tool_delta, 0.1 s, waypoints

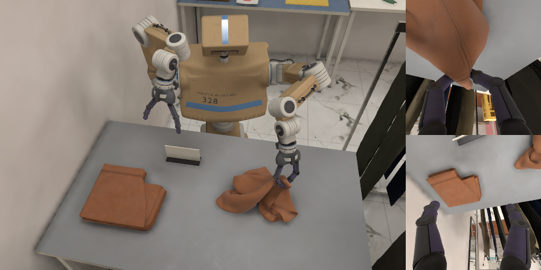R -184 825 810, -16 95 -27, 86 0 -51, 126, tips 0 -74 146, 0 74 147. L 281 1012 661, 11 93 -34, 95 1 31, 1, tips 0 -7 142, 0 -24 145. Base. Camera 1177, -3 74 67, 100 4 0

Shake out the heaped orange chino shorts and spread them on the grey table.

R500500500500501500500 L499497424503489507499t500483488i500534485 B500499500
